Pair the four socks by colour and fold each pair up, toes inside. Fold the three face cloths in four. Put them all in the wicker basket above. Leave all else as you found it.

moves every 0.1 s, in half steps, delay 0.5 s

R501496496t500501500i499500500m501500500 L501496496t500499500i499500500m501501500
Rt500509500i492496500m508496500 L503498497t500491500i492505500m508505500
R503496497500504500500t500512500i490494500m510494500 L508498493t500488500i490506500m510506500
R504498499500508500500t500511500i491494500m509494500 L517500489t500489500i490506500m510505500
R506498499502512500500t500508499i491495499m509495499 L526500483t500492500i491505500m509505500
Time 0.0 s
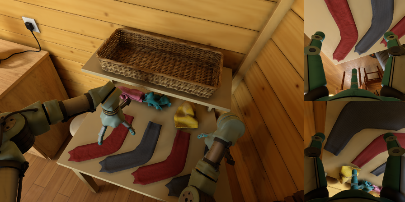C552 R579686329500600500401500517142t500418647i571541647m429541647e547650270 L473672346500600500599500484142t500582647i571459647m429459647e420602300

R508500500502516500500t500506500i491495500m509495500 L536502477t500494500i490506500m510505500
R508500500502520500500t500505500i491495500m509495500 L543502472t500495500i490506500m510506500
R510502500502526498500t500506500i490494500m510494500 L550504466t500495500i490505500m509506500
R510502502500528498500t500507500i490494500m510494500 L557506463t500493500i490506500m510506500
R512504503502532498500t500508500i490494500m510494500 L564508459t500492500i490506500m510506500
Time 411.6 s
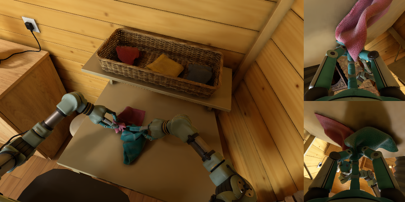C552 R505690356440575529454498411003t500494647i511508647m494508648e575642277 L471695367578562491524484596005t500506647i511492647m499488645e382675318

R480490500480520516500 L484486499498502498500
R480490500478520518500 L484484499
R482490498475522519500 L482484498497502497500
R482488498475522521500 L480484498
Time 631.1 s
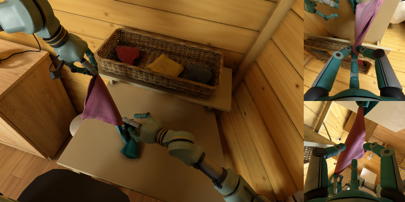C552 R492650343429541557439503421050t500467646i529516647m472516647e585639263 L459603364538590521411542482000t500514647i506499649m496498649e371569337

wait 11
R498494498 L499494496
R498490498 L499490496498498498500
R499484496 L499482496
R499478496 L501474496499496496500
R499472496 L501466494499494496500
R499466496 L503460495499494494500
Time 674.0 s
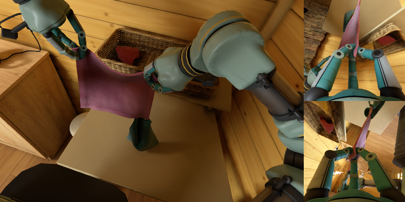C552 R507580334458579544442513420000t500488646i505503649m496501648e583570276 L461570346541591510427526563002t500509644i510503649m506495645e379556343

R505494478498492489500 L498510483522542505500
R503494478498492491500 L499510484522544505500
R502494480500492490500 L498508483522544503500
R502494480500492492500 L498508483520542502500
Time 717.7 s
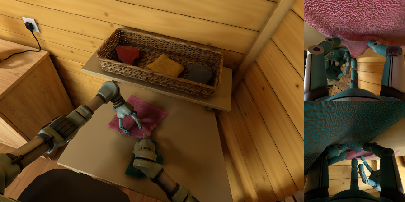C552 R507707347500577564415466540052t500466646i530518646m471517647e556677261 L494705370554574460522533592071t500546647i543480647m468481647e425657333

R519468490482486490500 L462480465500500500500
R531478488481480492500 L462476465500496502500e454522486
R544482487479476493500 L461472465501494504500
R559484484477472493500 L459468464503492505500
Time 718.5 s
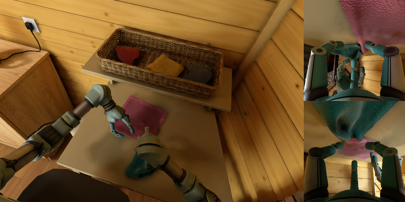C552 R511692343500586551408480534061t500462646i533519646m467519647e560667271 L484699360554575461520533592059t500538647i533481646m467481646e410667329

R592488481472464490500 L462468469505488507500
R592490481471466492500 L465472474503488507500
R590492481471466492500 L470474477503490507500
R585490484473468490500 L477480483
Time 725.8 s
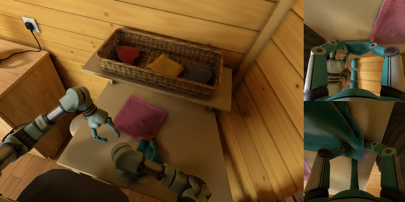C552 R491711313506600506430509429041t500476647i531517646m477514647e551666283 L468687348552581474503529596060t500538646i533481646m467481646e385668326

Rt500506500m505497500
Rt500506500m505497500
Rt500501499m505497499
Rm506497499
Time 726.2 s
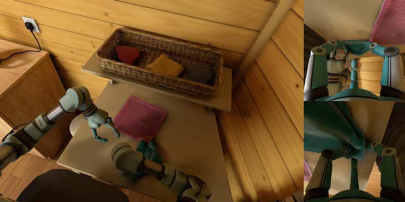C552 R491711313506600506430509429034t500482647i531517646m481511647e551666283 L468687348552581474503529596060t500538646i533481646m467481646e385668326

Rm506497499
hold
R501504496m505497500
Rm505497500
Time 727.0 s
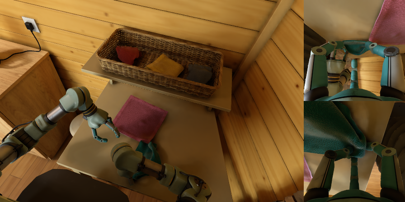C552 R491711313506600506430509429024t500487647i531517646m490505647e551666283 L468687348552581474503529596060t500538646i533481646m467481646e385668326

Rt500522488i473485488m527485478
Rt500532477i461478475m537479460
Rt500533476i467481476m539476456
Ri474485481
Rm538475457
hold
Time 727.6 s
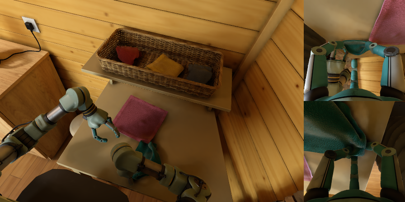C552 R491711313506600507430509429020t500487647i530517646m494503648e551666283 L468687348552581474503529596060t500538646i533481646m467481646e385668326

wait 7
R501494496 L498496498t500505500i504497500m496497500
R501484496 L495494497503500497500
R502470498 L487490495504498493500
R502458500 L479488493505498487500e481520475
R500450502 L471486494506500483500
R499446506498500502500 L467484493507500479500
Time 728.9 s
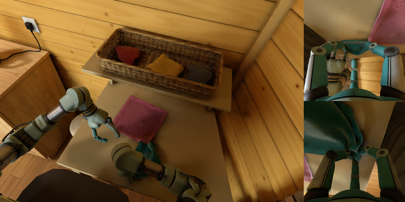C552 R491711313506600507430509429005t500491645i515508641m496506646e551666282 L468687348552581474503529596060t500538646i533481646m467481646e385668326

R498444510497500503500 L463482492507500477500
R499440512495500505500e508454530 L461482492507500475500
R499438516495500505500m538474457e506454530 L459480491507500475500
R498434518493500505500 L459480493507500475500
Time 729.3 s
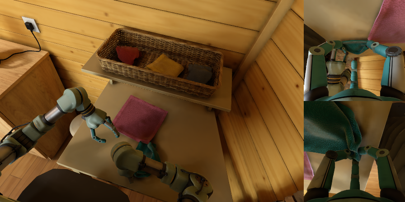C552 R492708313506600507430509429005t500491645i514508641m497506646e552663285 L467686348555580476503527596069t500542646i536479646m464479646e383669324

R498434520493500505500 L461480492507498475500
R498432520495500505500 L463482492505498477500
R498432520495500505500 L467484493507500479500
R498432520 L473486494506500483500
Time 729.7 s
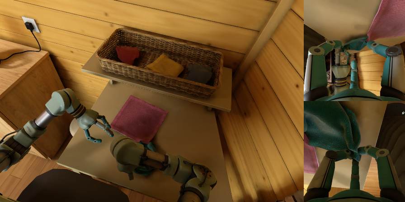C552 R491699314505600505430507429005t500491645i514508641m497506646e554655291 L461684347564573478506523597069t500542646i537479646m463478646e377673318

R498432520e500444527 L480488496505500487500
R500430520e499446524 L486492497502500490500
R499424522 L493494496
R500420527
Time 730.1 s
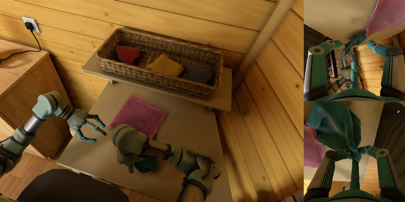C552 R491689318502600502429503429005t500491645i514508641m496506646e555645296 L454681346574564482508518598069t500542646i537479646m463478646e371677310

R500416529
R500416529
R500418527
R498422526e493442515
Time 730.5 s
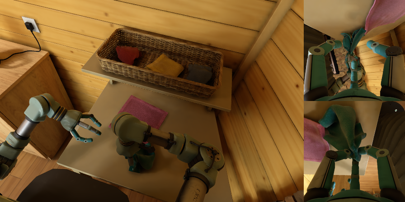C552 R491678321501600500429501429005t500491645i514508641m496506646e555635301 L451679346580558484510514598069t500542646i537479646m463478646e368679305

R499430522
R500440520
R501454515
R502468509
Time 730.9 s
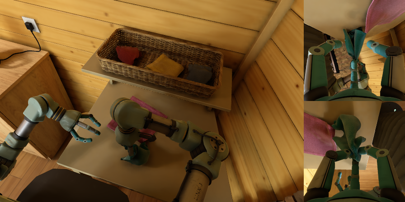C552 R490665326501600500429501429005t500491645i514508641m496506646e554623305 L450679345580557483510514598069t500542646i537479646m463478646e367679305

R501482504e502482500
R502490500
hold
hold
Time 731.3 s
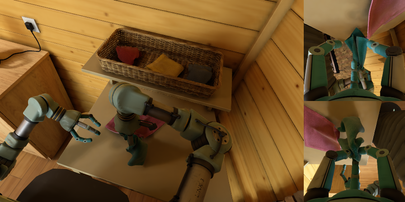C552 R490653331501600500429501429005t500491645i514508641m496506646e553613307 L450679345580557483510514598069t500542646i537479646m463478646e367679305

hold
hold
hold
hold
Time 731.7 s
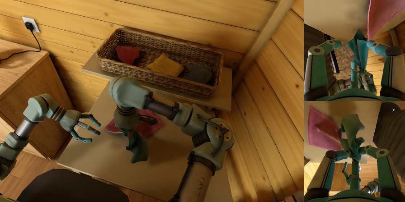C552 R490649332501600500429501429005t500491645i514508641m496506646e553609308 L450679345580557483510514598069t500542646i537479646m463478646e367679305

R503498497 L505498497e513502499
hold
hold
hold
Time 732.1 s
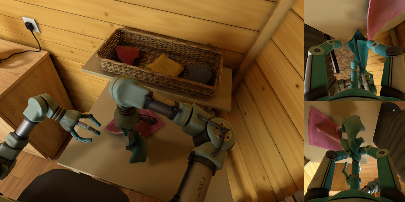C552 R490649332501600500429501429005t500491645i514508641m496506646e553608308 L450679345580557483510514598069t500542646i537479646m463478646e367679305

hold
hold
hold
hold
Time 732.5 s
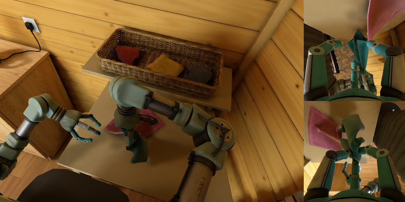C552 R490649332501600500429501429005t500491645i514508641m496506646e553608308 L451679345580557483510514598069t500542646i537479646m463478646e368679305

hold
R501492496 L505500495500500498500t500496500i497502500m503502500
R499488494 L510502492501502494500t500488500i490506500m510506500
R498478489 L521506488502504490500
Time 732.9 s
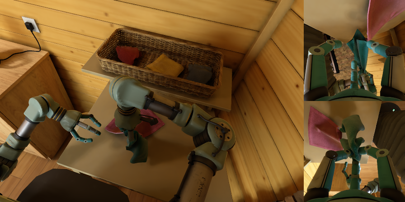C552 R491649332501600500429501429005t500491645i514508641m496506646e553608308 L451679345580557483510514598069t500542646i537479646m463478646e368679305

R499472487 L528510484503506484500t500496499i495503499m505503499
R497464485 L540514478504508480500t500485495i481511493m519511493
R498460483 L547518473505510477500t500497499i496502499m504503499
R498460483 L551520472505510475500t500486496i484509494m516510494
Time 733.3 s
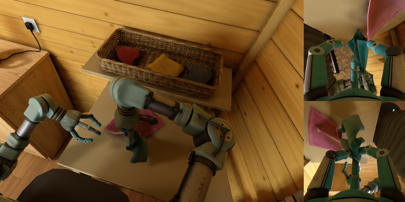C552 R491649332501600500429501429005t500491645i514508641m497506646e553608308 L451679345580557483510514598068t500542646i536479646m464479646e369679304

R498462483 L553522471506512473500t500506503i507496504m493496504e566538459
R499470487 L553520471506512473500e568536459
R498476489500500502500 L551520472505510475500m490494504e567530463
L546518475505510477500
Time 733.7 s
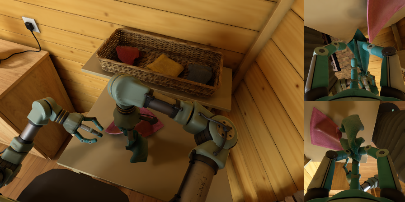C552 R490645331501600500429501429005t500491645i514508641m497506646e553604307 L455680343584551482514512598041t500529645i524486645m476486645e373683301

L540516478502508480500
L530512482503506484500
L521508486502504490500
L512504490501502494500
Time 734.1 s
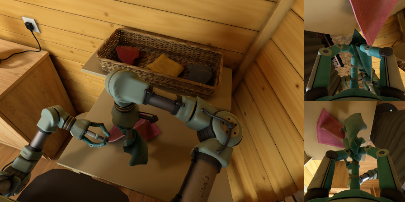C552 R490639328501600500429501429005t500491645i514508641m497506646e553598307 L464684339589539477522506597035t500527646i521487645m479488646e383689294

hold
L503498497
hold
hold
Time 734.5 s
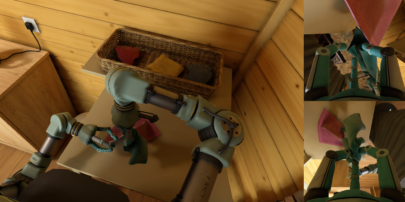C552 R490638328500600500429500429005t500491645i514508641m497506646e554597307 L471687335592528473527501596043t500530647i525485647m474485647e391693289

hold
hold
hold
hold
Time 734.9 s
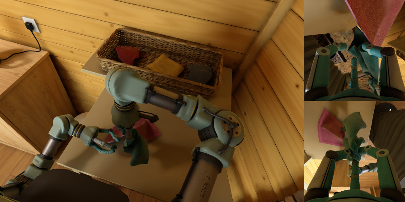C552 R489638328500600500429500429005t500491645i514508641m497506646e554597307 L472688334593525473528500596044t500530647i525485647m474485647e392693288

Lt500487500i504498500m496498500
hold
hold
hold
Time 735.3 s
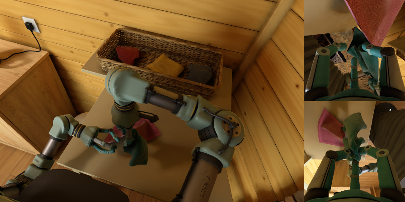C552 R489638328500600500429500429005t500491645i514508641m497506646e554597307 L472687334593525473528500596044t500530647i525485647m474485647e392693288

hold
hold
hold
R500496498
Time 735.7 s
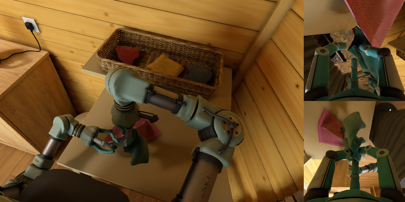C552 R489638328500600500429500429005t500491645i514508641m497506646e554597307 L472687334593525473528500596041t500521647i528484647m472484647e392693288

hold
hold
hold
L503494495
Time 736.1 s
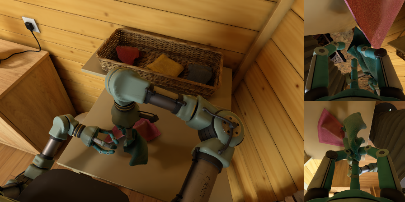C552 R489638328500600500429500429005t500491645i514508641m497506646e554597307 L472687334593525473528500596041t500517647i529483647m470483647e392693288

L508492491
L515488487500500498500
L522484482499500496500
L529480480
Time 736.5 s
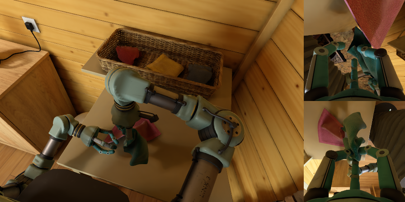C552 R489638328500600500429500429005t500491645i514508641m497506646e554597307 L472687334593525473528500596041t500517647i529483647m470483647e392693288

L532478476499500494500
L532478476499500496500
L529480478499500496500e529504490
L522482482499500496500e526504493
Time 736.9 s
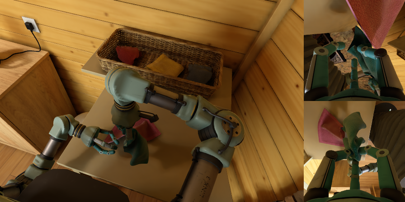C552 R489638328500600500429500429005t500491645i514508641m497506646e554597307 L473687333593525473528500596041t500517647i529483647m470483647e393694288

L517486487
hold
L505494495
L501496496
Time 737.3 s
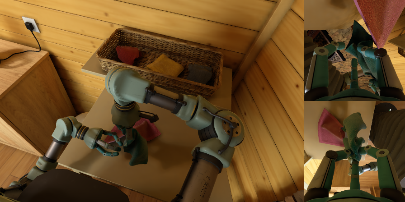C552 R490638328500600500429500429005t500491645i514508641m497506646e554597307 L478684330593523472528500596041t500517647i529483647m470483647e396694286

hold
hold
hold
hold
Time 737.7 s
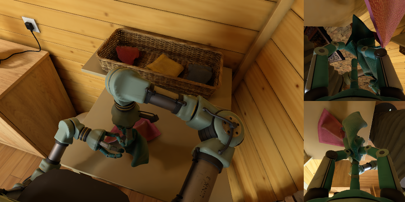C552 R490638328500600500429500429005t500491645i514508641m497506646e554597307 L482682328594521472528500596041t500517647i529483647m470483647e400695284

L503500497
L507500495
L514502493
L520502492
L523504491
L525504489
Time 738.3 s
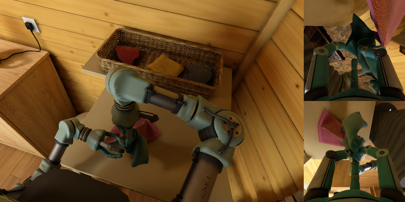C552 R490638328500600500429500429005t500491645i514508641m497506646e554597307 L482681328594521472528500596041t500517647i529483647m470483647e400695284

L521502490
L516502493
L509500496
hold
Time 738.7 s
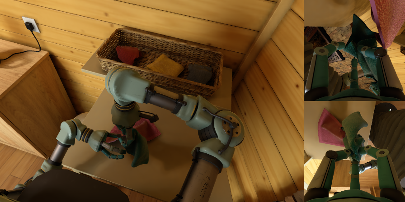C552 R490638328500600500429500429005t500491645i514508641m497506646e554597307 L484682327594521472528500596041t500517647i529483647m470483647e401695284

hold
hold
hold
hold
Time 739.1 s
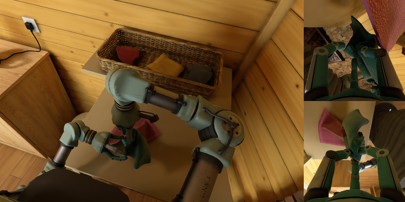C552 R490638328500600500429500429005t500491645i514508641m497506646e554597307 L487683326594521472528500596041t500517647i529483647m470483647e404696282

hold
L498496498
hold
hold
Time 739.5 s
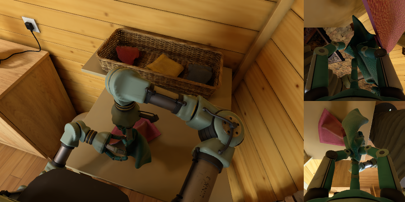C552 R490638328500600500429500429005t500491645i514508641m497506646e554597307 L488683326594521472528500596041t500517647i529483647m470483647e405696282

L498498498
hold
hold
L497498497
L497498495
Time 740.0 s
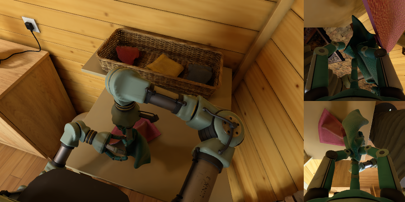C552 R490638328500600500429500429005t500491645i514508641m497506646e554597307 L488683326594521472528500596041t500517647i529483647m470483647e405696282

L496498491
L494498489
L495498487
L494498489
L498498489
L502500492
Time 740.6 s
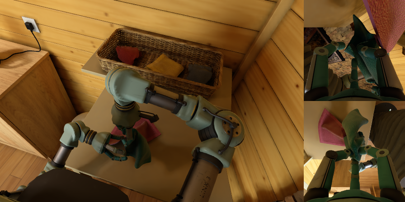C552 R490638328500600500429500429005t500491645i514508641m497506646e554597307 L487683325594521472528500596041t500517647i529483647m470483647e404696282

L508500491
L512500492
L511500494e517500498
L509500496e516500499
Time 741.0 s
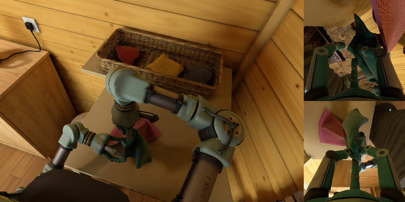C552 R490638328500600500429500429005t500491645i514508641m497506646e554597307 L487683324594521472528500596041t500517647i529483647m470483647e403696281

Le512498501
hold
hold
hold
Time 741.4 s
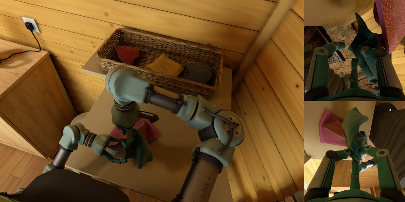C552 R490638328500600500429500429005t500491645i514508641m497506646e554597307 L488683323594521472528500596041t500517647i529483647m470483647e404696280

R498498498
hold
hold
hold
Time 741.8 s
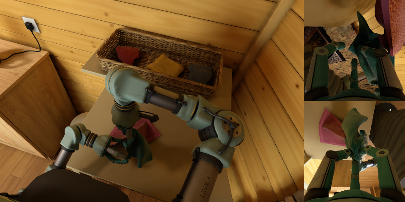C552 R490638328500600500429500429005t500491645i514508641m497506646e554597307 L489684322594521472528500596041t500517647i529483647m470483647e406696279

hold
hold
L496496499
L490496500
